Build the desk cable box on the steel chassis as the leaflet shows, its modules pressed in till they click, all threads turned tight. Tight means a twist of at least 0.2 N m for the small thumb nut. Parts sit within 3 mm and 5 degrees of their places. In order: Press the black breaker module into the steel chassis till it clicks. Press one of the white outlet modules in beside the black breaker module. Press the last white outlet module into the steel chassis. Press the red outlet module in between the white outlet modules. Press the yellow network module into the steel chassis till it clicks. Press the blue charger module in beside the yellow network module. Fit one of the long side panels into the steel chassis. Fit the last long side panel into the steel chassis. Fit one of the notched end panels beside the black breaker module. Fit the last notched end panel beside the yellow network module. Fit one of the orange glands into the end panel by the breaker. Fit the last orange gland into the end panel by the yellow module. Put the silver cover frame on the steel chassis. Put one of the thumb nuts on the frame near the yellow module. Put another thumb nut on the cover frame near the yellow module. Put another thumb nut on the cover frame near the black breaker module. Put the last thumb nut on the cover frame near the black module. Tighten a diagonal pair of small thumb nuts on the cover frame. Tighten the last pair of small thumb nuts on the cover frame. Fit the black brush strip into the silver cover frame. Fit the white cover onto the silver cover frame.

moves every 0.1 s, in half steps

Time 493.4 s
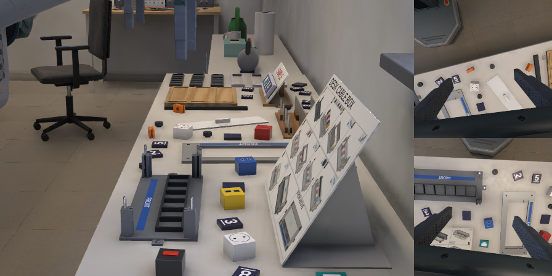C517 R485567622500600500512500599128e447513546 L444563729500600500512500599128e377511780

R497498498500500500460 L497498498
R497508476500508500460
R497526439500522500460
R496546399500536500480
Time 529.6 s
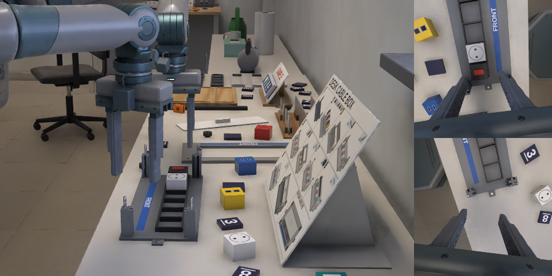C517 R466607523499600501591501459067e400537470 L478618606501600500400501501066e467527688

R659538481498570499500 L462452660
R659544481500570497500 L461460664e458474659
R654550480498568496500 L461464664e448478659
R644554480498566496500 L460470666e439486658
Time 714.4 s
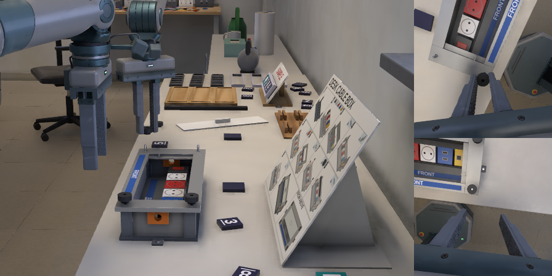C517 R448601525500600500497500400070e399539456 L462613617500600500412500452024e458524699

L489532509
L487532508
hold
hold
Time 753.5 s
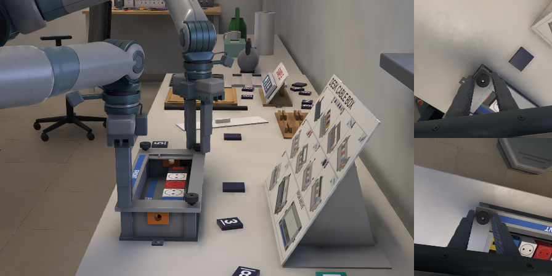C517 R460623534500600500483500599037e414551462 L492624617500600500577500436037e459520687

R499498502499426502463 L499498502500426500463
L497498500
R499498502
hold
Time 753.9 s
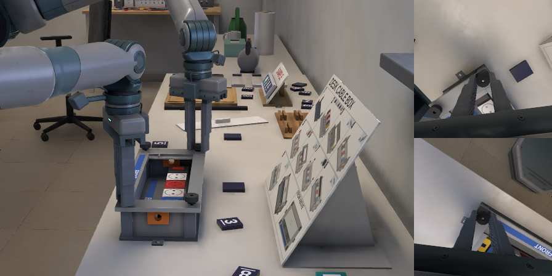C517 R460624534500600500462500592025e414551463 L492624617500600500589500455026e458518686

R499498502500502500500 L499498502500502500500
R499498502501534498500 L497498500500534500500
R499498502501578498500e502498501 L497500500500578500500e507518507
R499498502500618500500 L497500500500618500500
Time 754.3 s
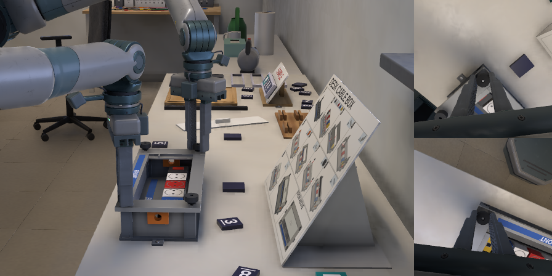C517 R460624534500600500476500597025e414551463 L492624617500600500582500442026e459519686

R498498503500640500500 L497500500500640500500
R498498503500648500500 L497500500500648500500
R498498503498652499500e505500503 L497500500500652500500
R498498503498652499500 L497500500500652500500
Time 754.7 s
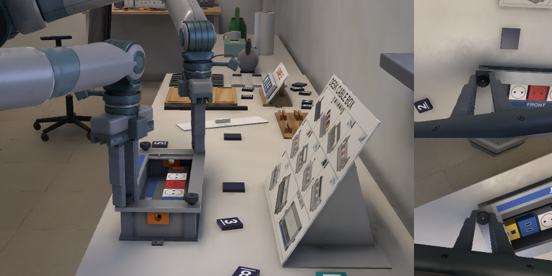C517 R460624534500600500560500580025e414552462 L492624617501600500508500400026e460524689

R498498503498652499500 L497500500500652500500
R499498504500652500500e503498502 L497500500500652500500e506532509
R499498504501652498500 L497500500502654501500
R499498504501652498500 L497500500502654501500
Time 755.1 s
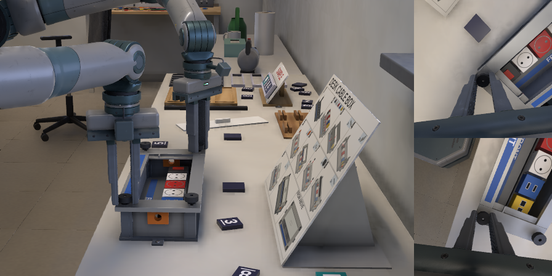C517 R459624534500600499598500520025e414551463 L492624617501600500439500420026e461528692

R500498503501652498500 L497500500502652501500
R500498503501652498500e502500501 L499500502500652500500e504528508
R500498503501652498500 L499500502500652500500
R500498503500652500500 L499500502500652500500
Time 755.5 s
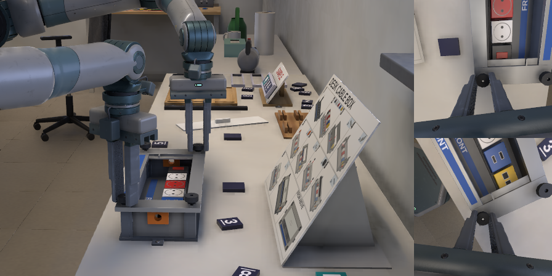C517 R459624534500600500574500433024e414551463 L492624617501600500400501502026e461532693

R500498503498652499500 L499500502500652500500
R499498502498652499500e503500502 L499500502500652500500e503520502
R499498502498652499500 L499500502500652500500
R499498502498652499500 L499500502502652501500
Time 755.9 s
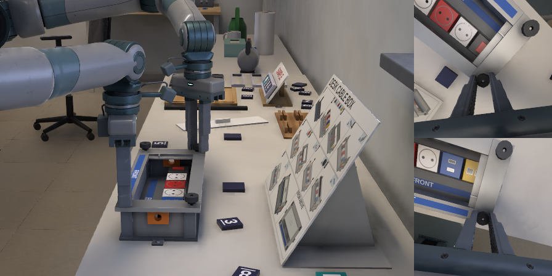C517 R459624534500600500501500400024e414552463 L492624617501600500434501575026e462536694

R499498502498652499500e503498502 L499500502502652501500
R500498503498652499500 L499500502502652501500
R500498503498652499500 L499500502500652500500
R500498503498652499500e505500503 L499500502500652500500e503518500
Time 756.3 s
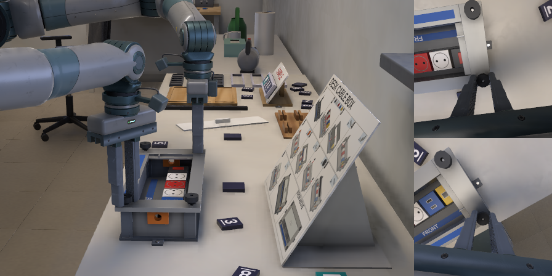C517 R459624534500600500427500432024e414552462 L492624617500600500511500599026e462539695

R500498503498652499500 L499500502500652500500
R500498503498652499500 L499500502500652500500
R500498503498628499500 L499500502500628500500
R500498503500584500500 L499500502500584500500
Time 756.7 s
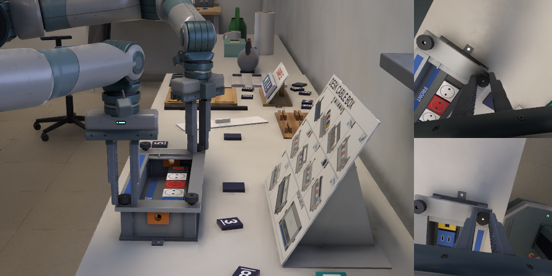C517 R459624534500600500400500503024e414552462 L492624617500600500577500563026e462541696

Re503498502
hold
hold
hold
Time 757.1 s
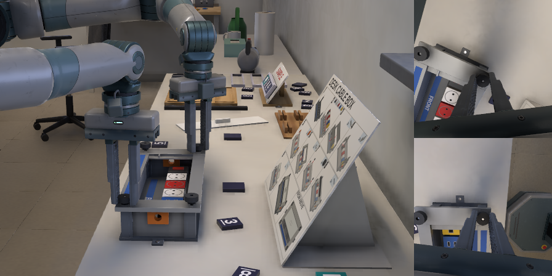C517 R459624534500600500401500514024e414552462 L492624617500600500584500554026e462542696

R500498503500500500513 L499500502501500498511
hold
hold
hold
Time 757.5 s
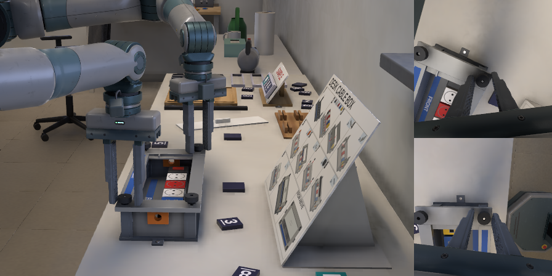C517 R460624534500600500401500514037e414552463 L493624617501600500584499554037e462542696

R496498502500492500500 L496496502500492500500
R496498502500454500500 L496498502500454500500
R496498502500408500500 L497498500500408500500e499488494
R499498502500372500500e503498502 L499498502498374499500
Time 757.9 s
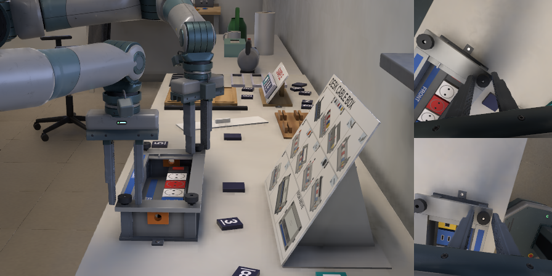C517 R460624534500600500401500486037e414552463 L492624617500600500565499576037e462541695

R499498502500356500500 L499498502498356499500
R499498502498350499500 L499496502498350499500
R498498503500350500500e505498503 L499498502497348500500
R499498502500348500500 L499498502499348502500
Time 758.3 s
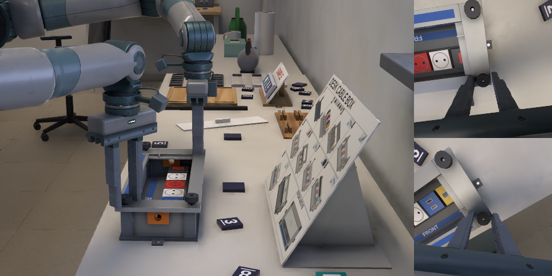C517 R460624534500600500434500425037e414552463 L492624617501600500501500600037e462539695

R499498502500348500500 L498498503499348502500e500488493
R499496502500348500500 L497498500500348500500
R497496500500348500500 L497498500498348499500
R497498500500348500500e502498501 L497498500498348499500e499482492
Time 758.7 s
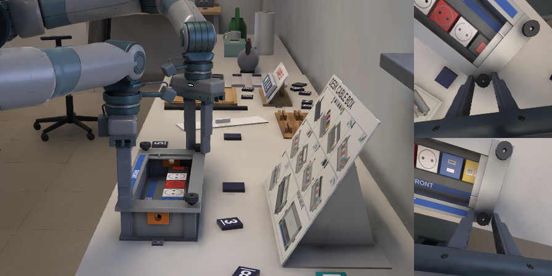C517 R460624534500600500521500402037e414552463 L492624617500600500420500560037e462536694

R499498502500348500500 L498498503498350499500
R499498502500348500500 L498498503500350500500
R498496503500348500500 L499498502500348500500
R499498502500348500500e502500501 L499498502500348500500e498480489
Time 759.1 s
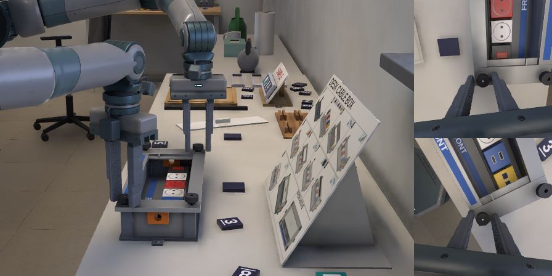C517 R460624534500600500581500441037e414552463 L492624617500600500400500492037e461533693

R499498502500348500500 L499498502498348499500
R499498502500350500500 L499498502498348499500
R499498502500350500500e502498501 L498498503498348499500e498476486
R499498502500348500500 L497498500500348500500
